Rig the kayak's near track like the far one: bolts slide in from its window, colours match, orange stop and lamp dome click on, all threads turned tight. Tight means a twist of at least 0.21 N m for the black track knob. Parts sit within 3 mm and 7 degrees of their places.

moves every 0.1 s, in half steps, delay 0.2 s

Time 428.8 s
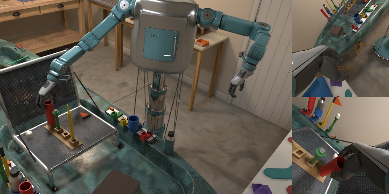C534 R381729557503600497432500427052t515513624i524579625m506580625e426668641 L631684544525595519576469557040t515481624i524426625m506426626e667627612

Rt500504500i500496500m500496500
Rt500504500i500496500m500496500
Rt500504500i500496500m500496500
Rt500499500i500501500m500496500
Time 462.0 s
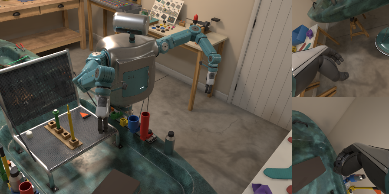C534 R468689467500600500492500400020t516528625i524564626m506564625e436679543 L627752657503595531509469595040t515481624i524426625m506426626e604677727

B515539436
B517543431
B518546427
B519547424
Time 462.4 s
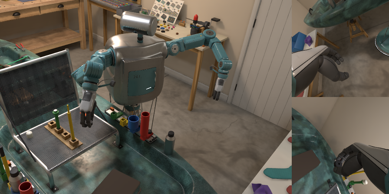C534 R450689476500600500475500403020t515528624i523564626m506564625e431679556 L639752635508595530525469592040t515481624i524426625m506426626e628677708

B519547423
R499502498 B519547424
B518546425
B517544428
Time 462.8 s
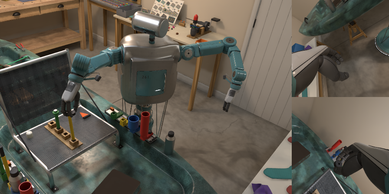C534 R426689494500600500451500413020t515528624i523564626m506564625e429679579 L651752599516595527548469582040t515481624i524426625m506426626e662678668

B516542433
B515539439
B513534445
B511529453
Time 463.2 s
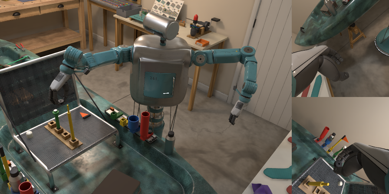C534 R412689512500600500435500424020t515528624i523564626m506564625e431679593 L653752571521595524563469571040t515481624i524426625m506426626e675678641

B508523463
B506517472
Rt502510498m501495498 B504511482
hold
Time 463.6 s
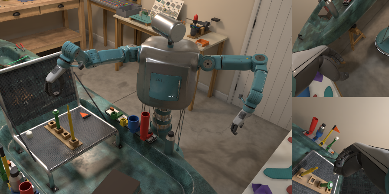C534 R404689527500600500424500435020t515528624i523564626m506564625e435679604 L650752549524595520573469561040t515481624i524426625m506426626e683678616

hold
hold
hold
hold
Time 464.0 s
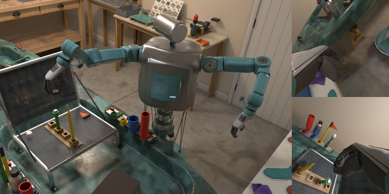C534 R402689530500600500422500437021t515528625i523563625m507564625e436679606 L649752545525595519575469558040t515481624i524426625m506426626e684677610

hold
R499494502 L500494500
R501482503e507488495 L500482500e501490503
R502468501e513476494 L500470500e504480505
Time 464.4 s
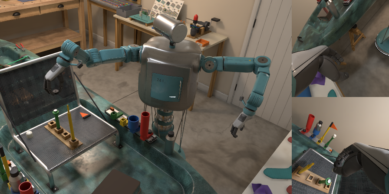C534 R402689530500600500422500437021t515528625i523563625m507564625e436679606 L649752545525595519575469559040t515481624i524426625m506426626e684677610

R501458503e516464496 L501460503e503476506
R499452502e518456492 L501454503500500500500e505474507
R500456500e517456494 L500456500e503476506
R501462498499500502500e513462498 L500464500e502480504
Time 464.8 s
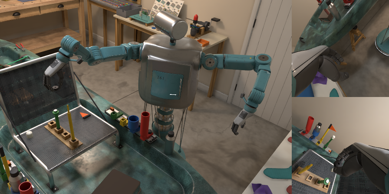C534 R402682531500600500422500437021t515528625i523563625m507564625e438673605 L649746545525595519575469559040t515481624i524426625m506426626e685674611

R500464500e512462500 L500464500e502480504
R500460500e513454501 L500460500e502476504
R500456500e514448499 L500456500e502474504
R500456500e515448497 L500456500e501472503
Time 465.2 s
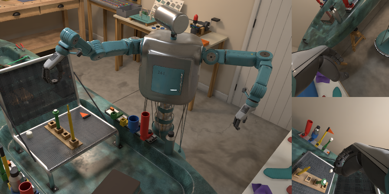C534 R402673531499600500422499437021t515528625i523563625m507564625e441664604 L649737545524595519575469559040t515481624i524426625m506426626e685669612

R498458499e514448499 L501458498e501472503
R498460499e514448499 L500458500e501472503
R500464500e512456500 L498464499e499474502
R501462498e513454498 L500462500e499476502
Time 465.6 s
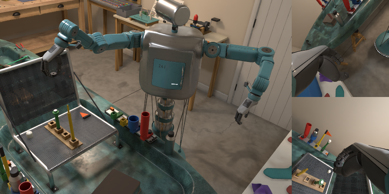C534 R402664531499600500422499437021t515528625i523563625m507564625e445653604 L650727545524595519575469559040t515481624i524426625m506426626e685663613

R501464498e514452499 L500464500e500476500
R500464500e512454500 L500464500e500474500
R500468500e510458499 L500468500e499476502
R500464500e513452498 L500462500e500474500
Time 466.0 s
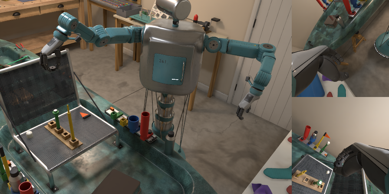C534 R402656531499600500422499437021t515528625i523563625m507564625e447643604 L649719545524595519575469559040t515481624i524426625m506426626e685657613

R500466500500500500500e512454500 L499464497e500474500
R500470500e511460497 L500472500e497478501
R499472497e510462499 L500474500e500480500
R499480497e504470500 L500480500e497478501
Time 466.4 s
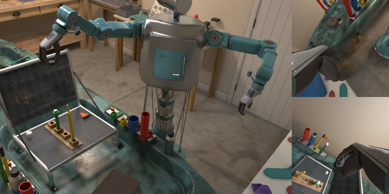C534 R402648531500600500422500437021t515528625i523563625m507564625e451631604 L649711545524595519575469559040t515481624i524426625m506426626e685651613

R500490500e501488498 L500490500e497486501
Re499500497
hold
hold
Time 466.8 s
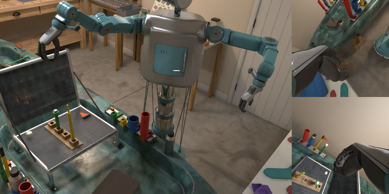C534 R402644531500600500422500437021t515528625i523563625m507564625e451628604 L649707545524595519575469559040t515481624i524426625m506426626e685648613

R500498500
hold
R502498501500496500500
R503496502500490500500
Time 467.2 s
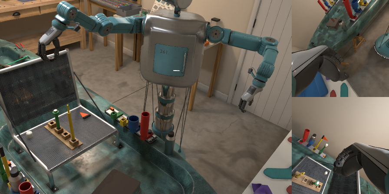C534 R402644531500600500422500437021t515528625i523563625m507564625e451628604 L649707545524595519575469559040t515481624i524426625m506426626e685648613

R511506509500480500500i500494498m499496498
R521516519500472500500
R535534532501466498500
R548548542501464498500
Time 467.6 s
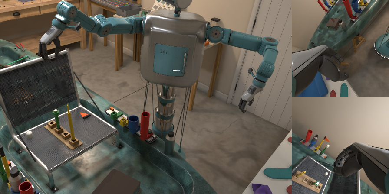C534 R403644531499600500427499431021t515528625i523563625m507564625e449631605 L649707545524595519575469559040t515481624i524426625m506426626e685648613

R556562547501464498500
R562570552501466498500
R563576555501468498500
R561578554501470498500
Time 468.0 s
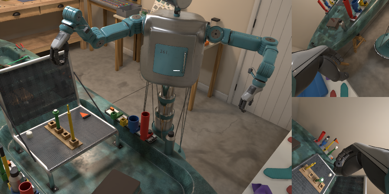C534 R413654539499600500447499415020t515528625i524563625m506564624e440653612 L649707545524595519575469559040t515481624i524426625m506426626e685648613

R562578552501470498500
R563578551502472497500
R563578551502472497500
R561578550501472498500
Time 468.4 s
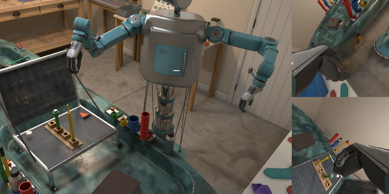C534 R426670550499600499468499405020t515528625i524563625m506564624e436672625 L649707545524595519575469559040t515481624i524426625m506426626e685648613

R559580550501474498500
R559580550501476498500
R560580549503474499500
R560580549503474499500
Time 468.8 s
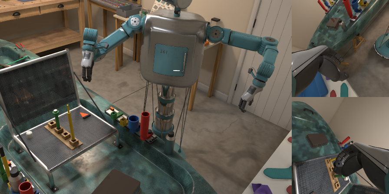C534 R441689563500600499489499401020t515528625i524563625m506564624e438689643 L649707545524595519575469559040t515481624i524426625m506426626e685648613

R558582548501474498500
R556582547501474498500
R554582546500474500500
R554584546500474500500e536528569
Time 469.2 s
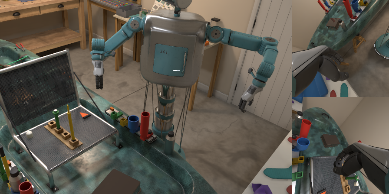C534 R452704572500600500506500400020t515528625i524563625m506564624e441696655 L649707545524595519575469559040t515481624i524426625m506426626e685648613

R554586543501472498500e538524566
R552588542501472498500
R550590541500472500500t502512497m500497499
R547590539500470500500
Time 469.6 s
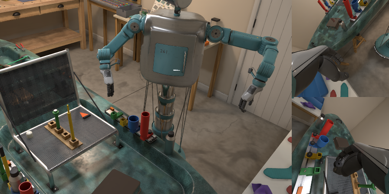C534 R464723581500600500526500404020t515528625i524563625m506564624e448702670 L649707545524595519575469559040t515481624i524426625m506426626e685648613

R540590535500468500500
R531588527500468500500
R520570517500474500500
R509548508500482500500
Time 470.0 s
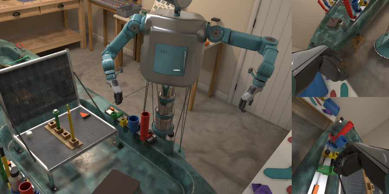C534 R474742590500600500547500412020t515528624i524563625m506564625e453703680 L649707545524595519575469559040t515481624i524426625m506426626e685648613

R503526502500490500500
hold
hold
R500500500
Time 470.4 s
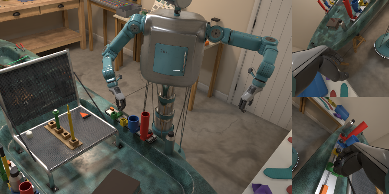C534 R477754592500600500560500420020t515528624i524563625m506564625e453703681 L649707545525595519575469559040t515481624i524426625m506426626e685648613

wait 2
R501508498
R501518498
R499520497e511510497
R498518499
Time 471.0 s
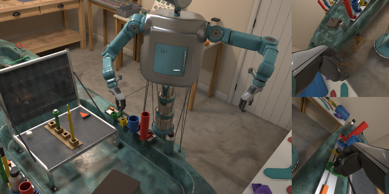C534 R477755592500600500560500420020t515528624i524563625m506564625e454704680 L649707545524595519575469559040t515481624i524426625m506426626e685648613

R500510500
hold
hold
hold
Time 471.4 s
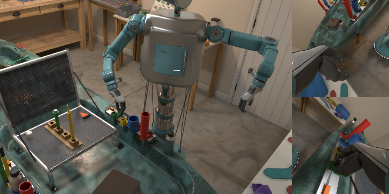C534 R477758592500600500560500420020t515528624i524563625m506564625e455705680 L649707545524595519575469559040t515481624i524426625m506426626e685648613

R500508500
R500516500
R500514500
hold
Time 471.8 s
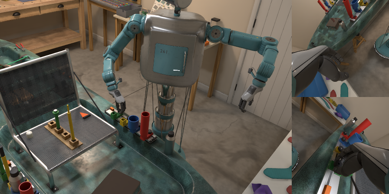C534 R477760592500600500560500420020t515528624i524563625m506564625e455705680 L649707545524595519575469559040t515481624i524426625m506426626e685648613

hold
R500500500500496500500t501508498i499495499m500497499
R499500497500486500500t500503500i500498500m500499500
R501500498500450500500t500499500i500501500m500501500
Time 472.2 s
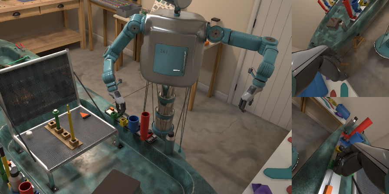C534 R477760592500600500560500420020t515528624i524563625m506564625e456705680 L649707545524595519575469559040t515481624i524426625m506426626e685648613

R500500500500412500500t500499500i500501500m500501500e454478427
R498500499501394498500t500499500i500502500m500502500
R501500498501392498500t500498500i500502500m500503500
R500500500500392500500t500497500i500503500m500503500
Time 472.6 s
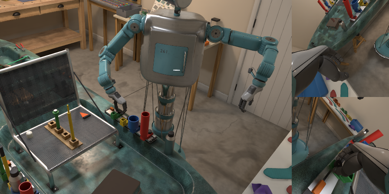C534 R477761592500600500589500454024t516526625i524565626m506565625e449703672 L649707545525595519575469559040t515481624i524426625m506426626e685648613

R500498500498392499500
R500498500500392500500t500499500i500502500
R500500500500392500500t499505500i499496500m500498501
R501500498500390500500t500507500i499494500m500496501e514480416
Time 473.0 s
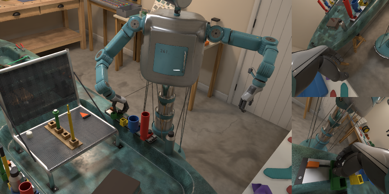C534 R477760592501600500595500532030t516523625i524568626m506568625e447700651 L649707545525595519575469559040t515481624i524426625m506426626e685648613

R501500498500406500500t500507500i500494500m500495500e502470429
R500500500500482500500t500501499i500498499m500494499
R502500501500564500500t499504499i500497499m500498499
R502500501500602500500t499510497i499495498m500496498
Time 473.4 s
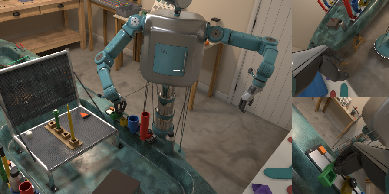C534 R477760592500600500557499582022t517527625i524564626m506565626e448695634 L649707545524595519575469559040t515481624i524426625m506426626e685648613

R500500500500610500500t500515496i499494499m500495498
R501500498500610500500t501512497i499496499m500495498
R499500497500610500500
R498500499500610500500i499495498
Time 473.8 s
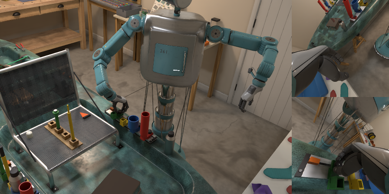C534 R477761592500600500596500528020t515528624i524563625m507565626e444696646 L649707545524595519575469559040t515481624i524426625m506426626e685648613

R498500499500610500500t501512497
R498500499500610500500t501513497i499494499m499493498
R498500499500610500500t501510497i499495499m500495498
R501500498500610500500t500503499i500498499m500498499e555534581
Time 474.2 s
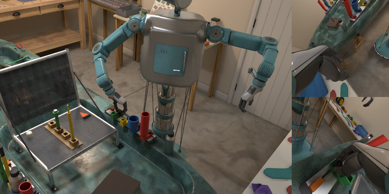C534 R477761592500600501586501449020t515529624i524563625m507565625e440695666 L649707545524595519575469559040t515481624i524426625m506426626e685648613

R499500497498594499500t500499500i500500499m501500500
R498500499498520499500t500499500i500501500m500501500
R500500500499440502500t500498500i500502500m500502500e439458453
R497502501501400503500t500498500i500503500m500503500
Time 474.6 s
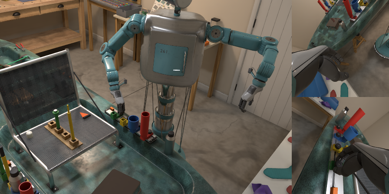C534 R477760592501600500539499408023t515527625i524564625m507566626e448700681 L650707545524595519575469559040t515481624i524426625m506426626e685648613

R496502500502390501500t500497500i500504500m500503500e457470415
R497498501501388498500
R503498502499386497500
R500498500501388498500i499501500
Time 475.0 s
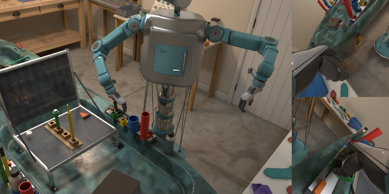C534 R477761592499600500587501451029t515524625i524567625m507569626e438693669 L649707545525595519575469559040t515481624i524426625m506426626e685648613

R500498500501388498500
R500498500500388500500t500501500
R500500500500388500500t500504500i500497500m500496500
R500500500502390501500t500506500i500495500m500494500
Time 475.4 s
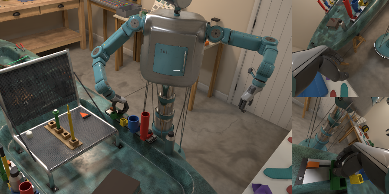C534 R477761592501600499595500531031t515524625i524569625m507570626e441694649 L649707545525595519575469559040t515481624i524426625m506426626e685648613

R500498500502404501500t500503500m500494500
R500498500502480501500t500499500i500495500m500494500
R500500500502562501500t499502499i500499500m500498499
R499500502502602501500t500509498i500499499m499497498
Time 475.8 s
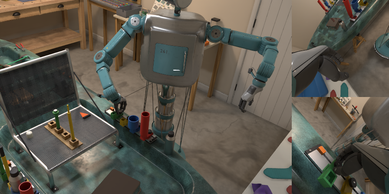C534 R477760592501600500553500585023t516527625i524565625m507565626e448694633 L649707545525595519575469559040t515481624i524426625m506426626e685648613

R497500501500608500500t501515497i499497499m499496498
R498500499500610500500t503515496i499495498m499494497
R500500500500612500500m500493497
R500500500500612500500i499493498m500492497
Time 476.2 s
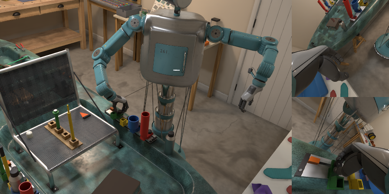C534 R477761592500600500596500529021t514529624i524564625m506564626e443695645 L649707545524595519575469559040t515481624i524426625m506426626e685648613

R500498500500610500500
R498498499500608500500
R501500498498606499500t501511498i499495499m500494498e519510583
R503500499498606499500t500504499i500498499m500498499
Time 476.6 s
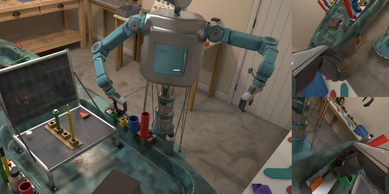C534 R477761592499600501581501442020t515529624i524564625m506564625e438692669 L649707545524595519575469559040t515481624i524426625m506426626e685648613

R503498499498600499500t500500499i500501500m500501500e583558576
R500498500498530499500t500499500i500502500m500502500
R500500500499446502500t501499500i500502500m500502500e447460460
R497502498499402502500t501498500i500503500m500502500e427446423
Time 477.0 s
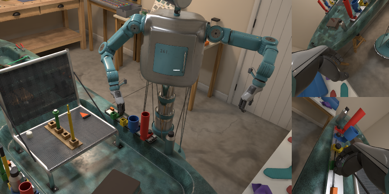C534 R478761592501600500534500406023t514527624i524565625m506565626e448699681 L649707545524595519575469559040t515481624i524426625m506426626e685648613

R496500500500394500500m500502500
R499498502501392498500
R502498501501390498500m500502500
R503498499501388498500i500501500
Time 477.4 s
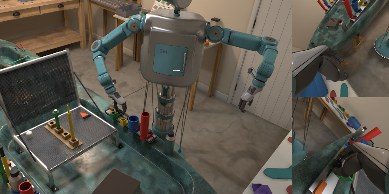C534 R476761592499600500586501449028t515525624i524568625m507568626e438692669 L649707545525595519575469559040t515481624i524426625m506426626e685648613

R503500499501388498500
R503500499500388500500
R502498501500388500500t500501500i500499500m500498499
R502498501500390500500t500504500i500496500m500494499
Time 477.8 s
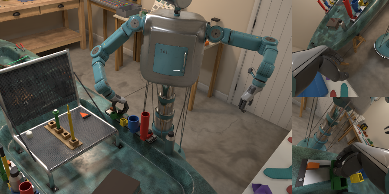C534 R477761592500600500596500527029t515525624i524569625m507570626e440693650 L649707545525595519575469559040t515481624i524426625m506426626e685648613

R500500500502396501500m500495500
R500500500502462501500t500499500i500496500m500496500
R501500498502548501500i500496500m500501500
R500500500500596500500t500502500i500501500m500499500
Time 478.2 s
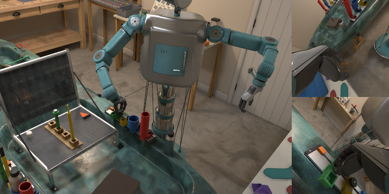C534 R477761592501600500555500583023t516527624i524565625m506565625e447693633 L650707545525595519575469559040t515481624i524426625m506426626e685648613

R499500502500608500500t500508499i499500500m500497499
R500500500500610500500t501512498i499496499m500494498
R500500500500610500500t501512497i499494498m499493497
R500500500500610500500t502512497i499493498m499491497
